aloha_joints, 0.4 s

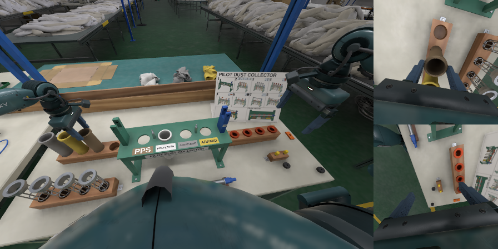R joints 89 89 -75 118 -83 102 -60, 338 -408 329, -1 0 -100, 100 0 -1, 110. L joints 91 55 -106 78 -86 76 -68, 520 383 187, 0 0 -100, -100 1 0, 56. Torso joints 433. Base. Head -10 48. Camera 107 -13 619, 66 -11 -75, -17 -99 0
[1.596, 0.968, -1.848, 1.362, -1.502, 1.320, -1.194, 0.51, 1.548, 1.550, -1.310, 2.062, -1.451, 1.784, -1.043, 1.00, 0.433, 0.000, 0.000, 0.000, -0.167, 0.842]

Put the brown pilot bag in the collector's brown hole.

[1.680, 0.987, -1.813, 1.391, -1.485, 1.430, -1.187, 0.42, 1.548, 1.550, -1.310, 2.062, -1.451, 1.784, -1.043, 1.00, 0.433, 0.000, 0.000, 0.000, -0.167, 0.842]
